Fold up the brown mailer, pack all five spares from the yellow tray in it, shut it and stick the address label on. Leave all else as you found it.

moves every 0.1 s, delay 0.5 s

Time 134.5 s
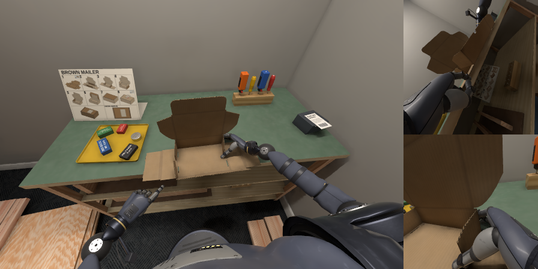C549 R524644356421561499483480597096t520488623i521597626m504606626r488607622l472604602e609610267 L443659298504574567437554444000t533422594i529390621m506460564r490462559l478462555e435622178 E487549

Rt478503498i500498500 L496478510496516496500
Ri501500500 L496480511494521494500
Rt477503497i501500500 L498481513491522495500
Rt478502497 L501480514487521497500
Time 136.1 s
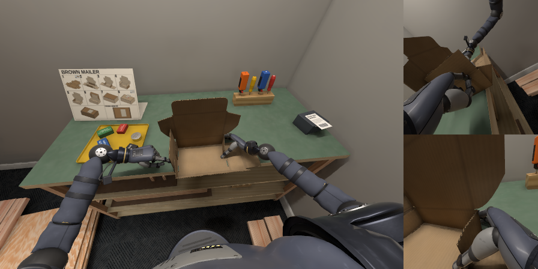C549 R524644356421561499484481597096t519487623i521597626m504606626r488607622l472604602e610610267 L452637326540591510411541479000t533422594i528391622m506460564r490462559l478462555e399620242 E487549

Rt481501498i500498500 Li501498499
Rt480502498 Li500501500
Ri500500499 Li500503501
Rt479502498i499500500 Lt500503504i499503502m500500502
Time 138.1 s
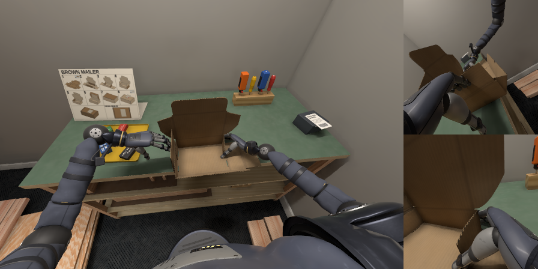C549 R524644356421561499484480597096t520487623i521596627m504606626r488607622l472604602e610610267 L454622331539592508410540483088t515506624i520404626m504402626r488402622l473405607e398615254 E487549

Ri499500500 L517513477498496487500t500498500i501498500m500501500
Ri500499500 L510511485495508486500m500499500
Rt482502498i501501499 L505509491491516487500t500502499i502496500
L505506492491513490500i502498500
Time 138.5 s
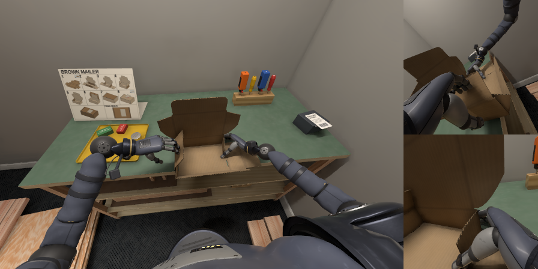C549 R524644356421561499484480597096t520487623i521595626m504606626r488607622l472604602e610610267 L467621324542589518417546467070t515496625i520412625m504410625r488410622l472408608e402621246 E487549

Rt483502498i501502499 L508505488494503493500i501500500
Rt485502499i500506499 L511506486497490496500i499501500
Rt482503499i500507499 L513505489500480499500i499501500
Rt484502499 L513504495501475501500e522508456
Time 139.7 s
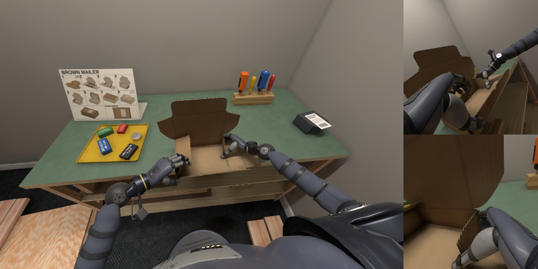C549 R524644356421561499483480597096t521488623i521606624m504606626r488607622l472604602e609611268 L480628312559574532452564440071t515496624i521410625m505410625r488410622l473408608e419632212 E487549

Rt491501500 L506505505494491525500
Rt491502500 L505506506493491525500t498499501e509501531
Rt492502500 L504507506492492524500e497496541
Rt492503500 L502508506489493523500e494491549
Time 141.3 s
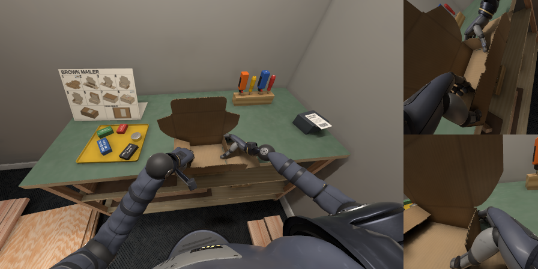C549 R524645356421561499483479596096t525489622i521606624m504606626r488607622l472604602e609611267 L481634321486598511445502417045t517481624i521424625m504418625r488419622l473417609e425629249 E487549

R499508500498499498500t486504501 L485506505496518494500t500512500i500487500m500487500r500487499l500483499
R500500501501500500500t486504501 L505499501501495502500t500512500i500488500m500487500r500484499l500484499
R500500501t486504500 L510497499r500487499
Rt486504500
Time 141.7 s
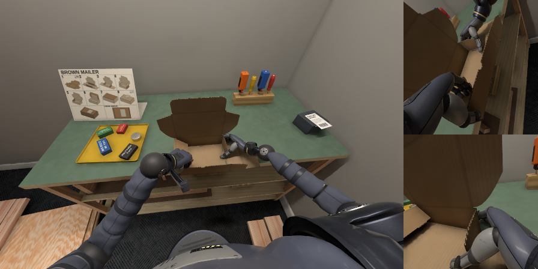C549 R524645356421561499484480597096t524489623i521605625m504606626r488607622l472604602e609611266 L478635318489599508436499423041t515481624i521426625m504425625r487424622l472427609e422629248 E487549

Rt487503499 Lr500501500
Lr500504501
Rt488503500
Rt489504500i502499500
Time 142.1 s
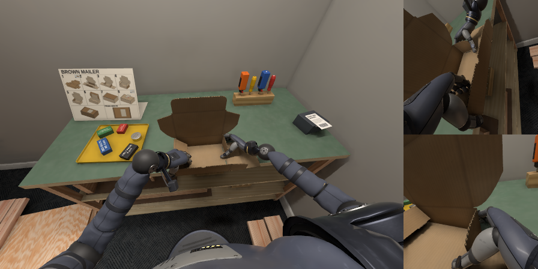C549 R524644356420560498484481597096t521490623i520606624m504606626r488607622l472604602e610610267 L478636318491599507431499428067t515494624i521412625m504412625r488409621l472409609e417627248 E487549

R500505500502499498500 L500501500499498500500r500502500
R499509500504499497500 L499502499499496500500
R499512500504498497500i501501500 L496503500499499499500
R499513499501498497500 L491504503498509497500r499503500
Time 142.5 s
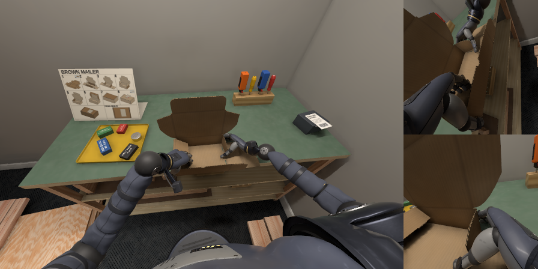C549 R524644356420560498484481597096t519490623i520606624m504606626r488607622l472604602e610611267 L478636318491599507432499427071t515496624i521411625m505410625r488408622l472409609e419628248 E487549

R498512500498499498500t486504500i500502499 L487505507497516496500r499504500
R497512501497500498500i500502499 L487505512496519496500
R498513501497500498500t485503500l499500500 L489506515495519496500e489490514
R498513501496500499500t484504501r497498500 L491506517496519497500e494490518
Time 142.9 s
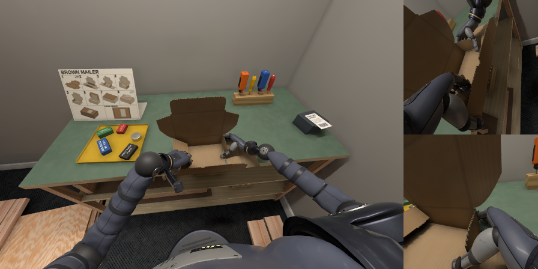C549 R524645356421561499483480597096t523490623i522604625m504606626r488607622l472604602e609611267 L477636318491599506434499425071t515496624i521411625m504410625r488408622l472409609e419628248 E487549

R498514501496499499500 L491507518497520498500e495489520
Ri500504499 L491509519498520499500
R499514500t485504500r496497501l496499501 L491512518498520499500
Rt484503499i500503499r495497502 L490515517499520500500
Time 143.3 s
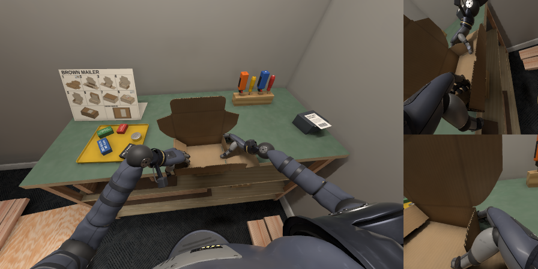C548 R524646357422562496483484597096t523490623i522604625m504606626r490608621l473605602e609610270 L473637321497600504418500443071t515496624i521411625m504410625r488410621l472409609e413625250 E487549

Ri499500500l495499501 L492514514500516500500m500501500
Rt485503499r495496502 L496508509500508500500
Rt486503500i500498501r494496502
Rt488502500l495499501
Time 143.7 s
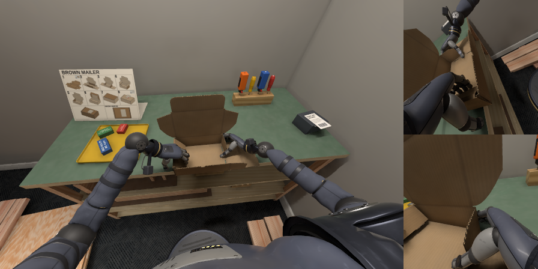C548 R524645357422562496483486598096t522491624i521606624m504607626r491608620l474605602e609610271 L470640327500600500405500469071t515496624i521411625m504410625r487410621l472409609e410621258 E487549

Rt489502500r493495502 Li500501500m499502500
Lr500500501
Rt488502499r493495502l495499501 Lm499502501
Rr492495502 Lt500493500m500500501r500505500l500505501
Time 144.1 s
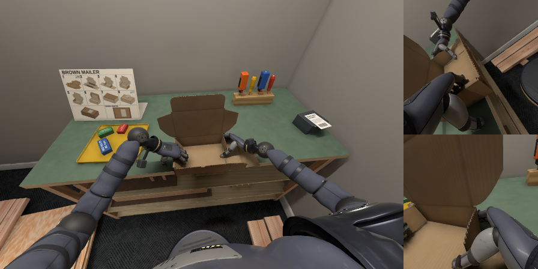C548 R524645357422562496483485598096t522491623i521607624m504607626r490608621l473605602e609610271 L468644331500600500401500488071t515496624i521410625m504410625r487411621l472409609e410617264 E487549

Rt489502500r492494502 Lr500504499
Rt487503500i500499501r491494502 Lt500494500r500499499l500505500
Rt488503500 Lt500495500m500500499l500504500
Rt490503500l495499501 Lt500495500l500504500
Rt489503500r491494501 Lt500496500l500504500
Lt500496500l500504500
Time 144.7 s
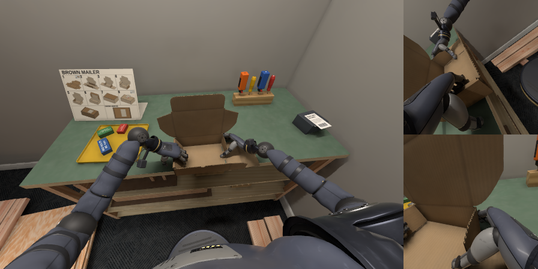C548 R524645357422563496483484597096t522490623i521606624m504607626r490608621l472605602e609610271 L468644331500600500401500488068t515493624i521410625m504410626r487412622l472412609e410617264 E487549

Rr491494501 Lt500497500l500499500
Rt489504500i501500500r491494502 Lt500497500l500498500
Rl496498501
Rr490494502 Lt500498500
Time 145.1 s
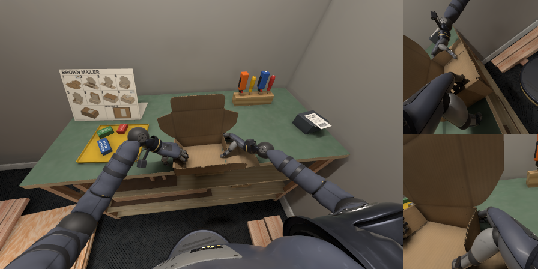C548 R524645357422563497483484597096t522490623i521605624m504607626r489607622l472605602e609610270 L468644331500600500401500488062t515486624i521410625m504409625r487411621l472417609e410617264 E487549

Ri501501500 Lt499498500
Rl497496502
Rl497497502 L500502503499500500500t500498500
Rt489504501r490493502
Rl498496502 Lt501496499i500505500m500502500r500502500l500497500
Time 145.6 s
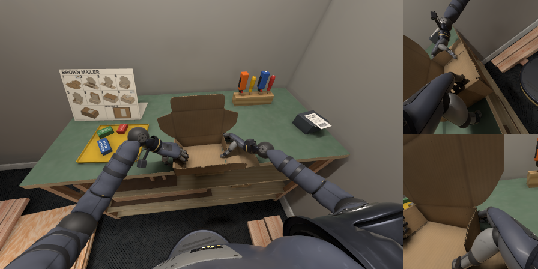C548 R524645357422563496483484597096t522490623i521605624m504607626r488607621l471605602e609610270 L468644331500600500401500488058t516482624i521410625m504409625r487411621l472417609e410617264 E487549

Rt488504500l498498501 Lt501483496i500513500m500506500r501503500
Rl498498501 Lt503469490i499521499m500511499r501505500l500499500
Rl498496502 Lt503468487i499522498m500511499r500506500l500502500
Rt488503500 Lt503477490i499521496m501511499r500506500
Rl499496502 Lt502479490i500523495m501511498r500506500l500502500
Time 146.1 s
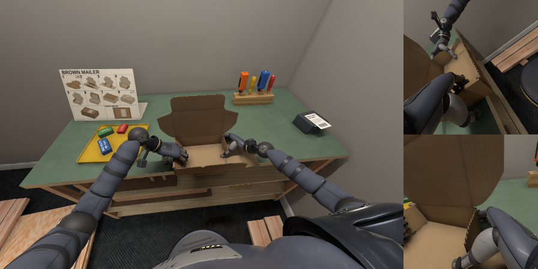C548 R524645357422563497482484597096t521490623i521606624m504607626r488607621l471604602e609610270 L468644331500600500401500488055t515480624i521410625m504409625r487411621l472416609e410617264 E487549

Lt503478490i500524495m500511498r500506500l500502500
Lt503477489i500523495m500511498r500505500
Ri500499500 Lt503476488i499520495r500505500l500502500
Rl499497501 Lt503477488i499518495m500507499r500505499l500502500
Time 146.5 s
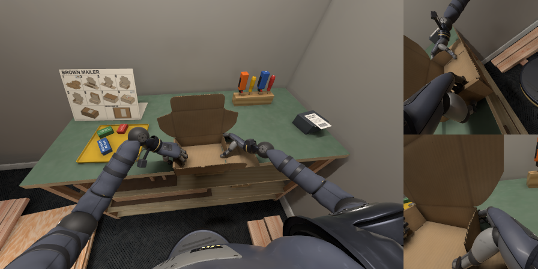C548 R524645357422562497483484597096t521490623i521606624m504607626r488607622l471604603e609610270 L468644331500600500401500488024t517459619i521420625m504419624r488416621l473415609e410617264 E487549

Rr490495501l499497501 Lt502479488m500506499r500505499
Rl499497501 Li500514496r500504500l500502500
Rl499498501 Lt502478488i500515496m500505499r500503500
Rl499497501 Lr500503500l500502500
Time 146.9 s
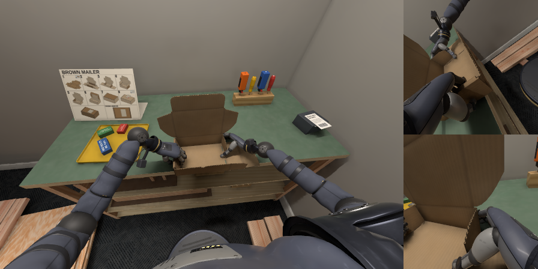C548 R524645358422563497483484597096t521489623i521606624m504607626r488606622l471603603e609610270 L467644331500600500401500487013t517455619i521428625m504427624r488423621l473417609e410617264 E487549

Rl499496502 Lm500506499r500504500l500502500
Rl499495502 L503501503t503476486i499516495
Ri500499500l499495502 L503501503499500500500t502479488i500515495l500502500
Rt489504500i500497501r491496502l499494503 L501501504493500499500t501485493i500511497m500503499
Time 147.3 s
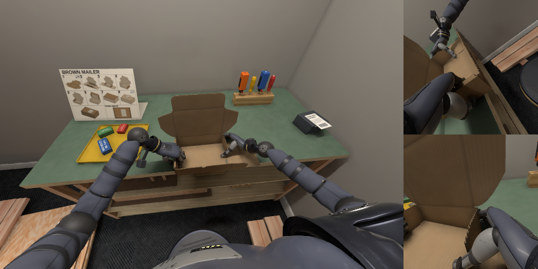C548 R524645358422563496482484597096t520490623i521605624m504607626r487606622l472601603e610610271 L467644331500600500401500487004t517452618i521433624m504432623r488429620l473420609e410617264 E487549

Ri500496501l498494503 L499501505487500498500t500491497i500507499m500502500r500502500
Ri500495502l498493503 L498501505484500497500t499495499i500505499m500501500r500501500
Ri500495502r491496501l498492503 L497502505483500497500t499497499i500504499
Rt489503500i500495502 L497503505482500497500i500505499
Ri500495501l498493503 L497504505483500497500t499498499i500505499r500501500
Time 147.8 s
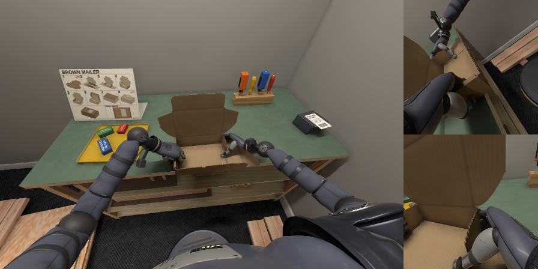C548 R524645358422563496482484597096t520490623i521605624m504607626r487606622l473599604e609610271 L467644331500600498401500487004t517452619i521433624m504432624r488432621l473423609e410617264 E487549

Rr491497500 L497507504488500498500i500504499
Rr491498500 L497511503492499500500i500502500m501500500r500501500e501496506
L497514503t501497499l499500500e498496504
Rt489503500i500498501 L496516503493498501500t501499500i500504499e499496504
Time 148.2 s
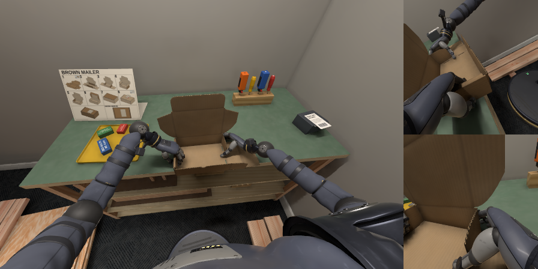C548 R523645358422562497482483597096t520490623i521602625m504607626r487606622l474596605e609610271 L466644331505597475401502488006t517452620i521432625m504431624r488431621l473423609e413614270 E487549

Ri500497501l498495501 L496516503492498500500r500501500e501498503
Rt489502500r492496501l498496501 L496516503t500499500l500501500
Rt489502499r493496501 Lm499500500
Lr500501500
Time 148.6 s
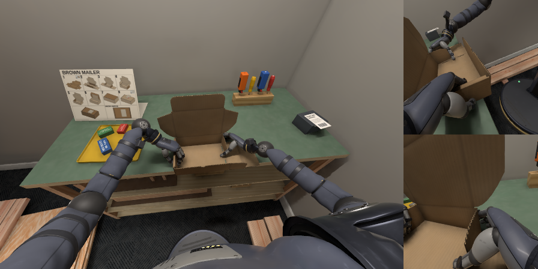C548 R523645358422562496482484597096t520491623i521599626m504607626r486607622l475595606e609610272 L466643331507594466401503489007t515454621i521433625m504432624r488432621l473423609e415611276 E487549

hold
Rt490502500i501497501
Rt491502501
Rt491502500r494495501 Lr500501500
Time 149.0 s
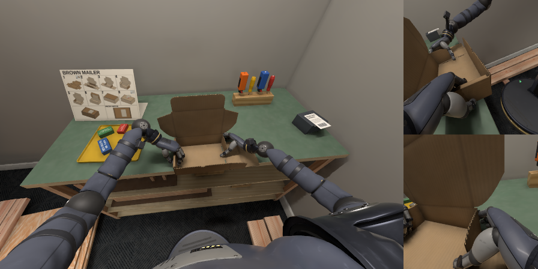C548 R523645358422562496482484597096t519492623i520600626m504607626r486607621l476594606e608610272 L466644332508594467401504489008t516455622i521434625m505432624r488433621l472424609e413610277 E487549

Rl498498501 Li500502499
Rt491501499 L499507503497498503500t500499500i500501500
L503498503504497505500t500501500i500499500r500499500l500499500
Rr494495502 L509492504510497505500t500502500i500498500m500498500r500498500l500498500
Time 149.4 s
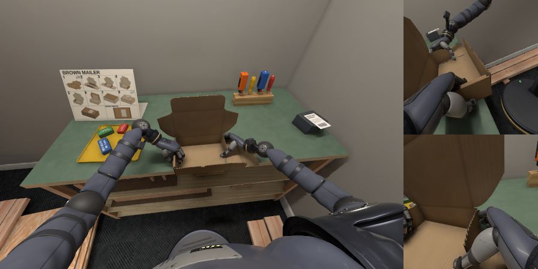C548 R523645358422562496482484597096t519491623i521599626m504607626r486608621l476594606e608610272 L466644332508594467401504489008t516455622i521434625m504432624r488433621l472424609e413610276 E487549

Rt491503500i500498500 L513491505514498506500t500503500i500497500m500496500r500496500l500496500
Ri500499500l496500500 L517497506515500508500t500501499i500495500m500495500r500495500l500495500
L519505508515501509500t499514500i500489501m500489501r500490500l500490500
L515513507511501506500t499524499i500482501m500482501r500486500l501489499
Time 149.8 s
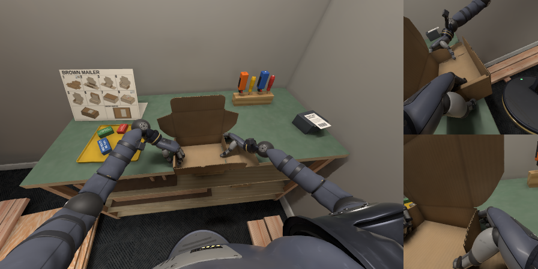C548 R523645358422562496482484597096t520491623i521599626m504607626r487607621l477593606e609610271 L466644331505595470401502488008t516456622i521433625m504432624r488433622l472424609e413611275 E487549

Rt491502500 L508519505t498531497i500477500m500478501r500483501l501486496
L503517503t499536496i499480500m500476500r500479500l500487495
Rt490502500r492495501 L500514502t499530495i499480500m500481500l499489495
Ri500499500l496499501 Lt500506500i499478498m500482499
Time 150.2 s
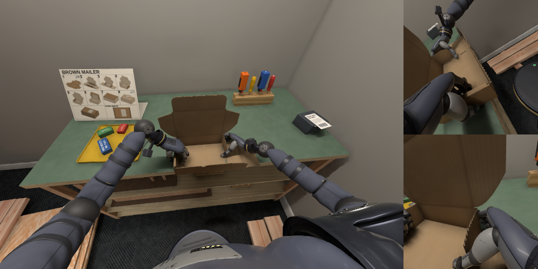C548 R524645358422563496482484597096t520491623i521598626m504607626r488607622l477594606e610610271 L471642333495600492401494486028t516471625i521429625m504427624r488428622l472419609e412612272 E487549

Lt500492503i499476496m500493499l500499500
Rr493494502 Lt500489503i499471492m500502500l500501501
Ri501498501 Li499475491m500508500l500502501
Rt490501499i501497501 Lt500499500i500500499
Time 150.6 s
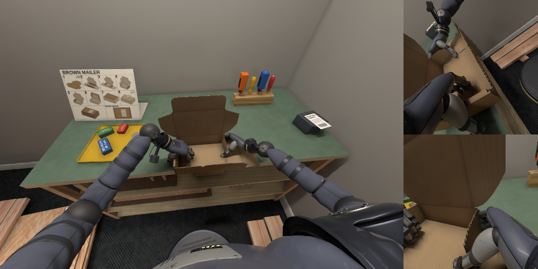C548 R524645358422563496482485597096t520492623i521599626m504607626r488607621l476594606e609610272 L474645335494600500401494486086t515511623i522417627m504403626r487405622l472401605e413614272 E487549

Ri501497501l495498501 Lt500496501m500504502r500501500l500501501
Rt489502500 Lt500492502i501507502m500504502
Rt490503500i501498500l495499501
Li500501500m500505502
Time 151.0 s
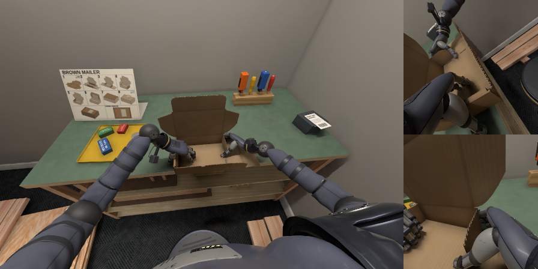C548 R524645358422562495482485597095t519492623i520598626m504607626r487608621l476594606e609610271 L474645335495600500401495486096t515508624i521393624m504394624r487401622l472399604e413614271 E487549

hold
Ri500497501l496499501
Rt490502500
hold
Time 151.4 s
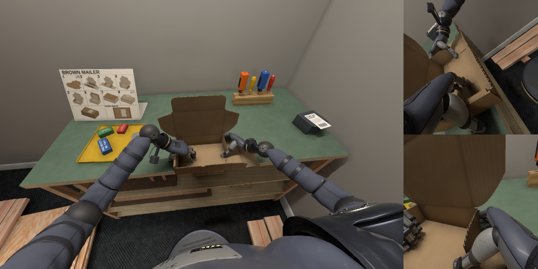C548 R524645358422562496482484597096t519491623i521598626m504607626r487607622l476594606e609610271 L474645335495600500401495486092t515504625i521400626m504394623r487401622l472401605e413614271 E487549

Ri500498501r493494502
Rl496500500
Rt489502499i500498500
Ri501497500r493494501l496501500
R499517499l496501500e493508496
Rt490502500e485517490
Re479524486
Re475525485
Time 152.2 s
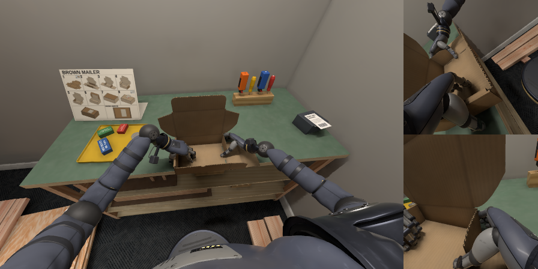C548 R524645358422562496482484597096t519491623i520599626m504607626r488607622l476594606e609610271 L474645335495600500401496486090t515502625i521401626m504394624r487402622l472401605e413614271 E487549

Ri500499501e472524485
Ri500498501e472522486
Rr493493502
Re491507495
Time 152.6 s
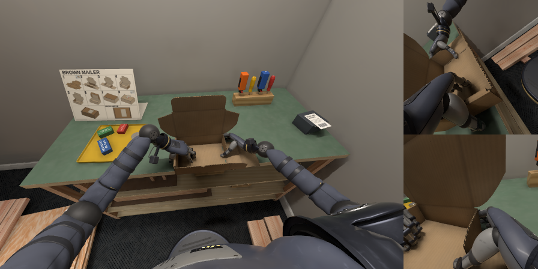C548 R524645358422562496482485597095t519491623i521597626m504607626r487607621l476595606e607613269 L474645335495600500401496486090t515502625i521401626m504394624r487402622l472401605e413614271 E487549

hold
hold
hold
hold
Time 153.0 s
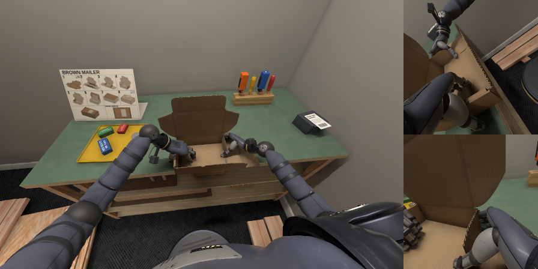C548 R524645358422562496482485597096t519491623i521598626m504607626r487607621l476595606e597622264 L474645335496600500401496486090t515502625i521402626m504394624r487402622l472401605e413614271 E487549

hold
R500504497502501499500
R502491495507502500500l496499501
R511483497506501501500i501498501r496494502l498502500
R523479500r501501500l500507498
R535481502498502497500i501498500r504504499l500508497
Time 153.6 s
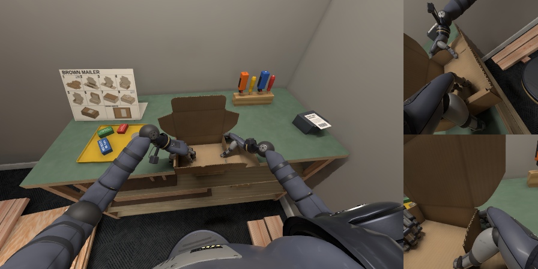C548 R524645358422562496482485597096t519491623i521598626m504607626r487607621l476595606e595623263 L474645335495600500401496486089t515502625i521402626m504394624r487402622l472401605e413614271 E487549

R542483504495505494500t504496501i501500500r504504499
R547485502491508489500t505495500i500507498r504503499l501504498
R549487499490509484500i500509498
R547492494498501481500t502498500i500507498l500502499
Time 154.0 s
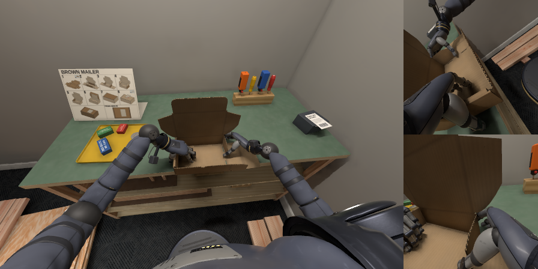C549 R527640356422562501484478596094t510493623i520598627m504607626r481602623l472595606e597622258 L474645334496600500401496486089t515502625i521402626m505394624r487402622l472401605e412614270 E487549

R543499489506491481500e523474487
R534503488511484484500t501500500
R525504489513480488500i500501500
R518504491514478491500
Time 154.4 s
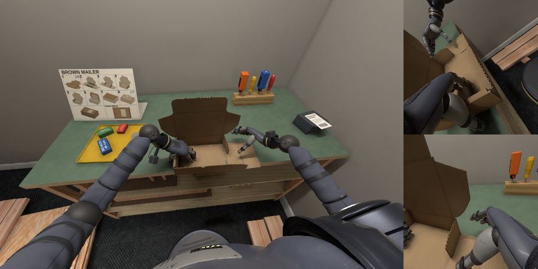C549 R546632356430572502491489599096t513489623i521600626m504607626r486606622l472603603e609613257 L474645334496600500401496486089t515502625i521402626m505394624r487402622l472401605e412614270 E487549

R514505492514477493500
R510507492515477494500
R508507493515477495500
R506506493514477496500
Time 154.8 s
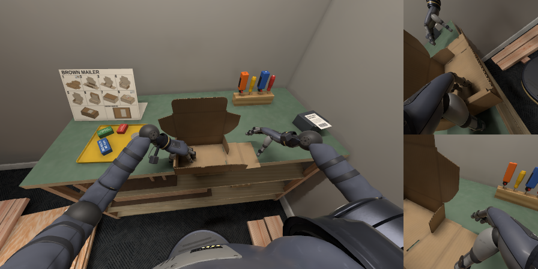C549 R564631350451587502473482595096t515488623i521605624m504607626r487607622l472604602e619602253 L474645334496600500401496486089t515502625i521402626m505394624r487402622l472401605e412614270 E487549

R505506493514477496500
R504507494515476496500
R503508494515476497500
R503508494514477497500
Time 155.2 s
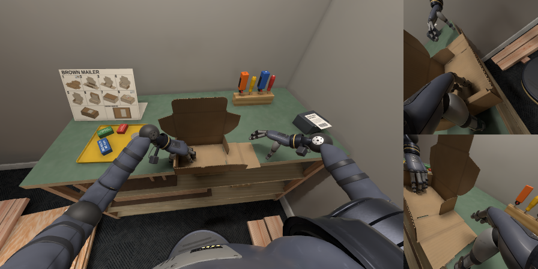C549 R570633346459591507441468574096t515488623i521604625m504607626r487607622l472604602e620602250 L474645334496600500401496486089t515502625i521402626m505394624r487402622l472401605e412614270 E487549

R502507495513479497500
R501505498508486499500
hold
hold
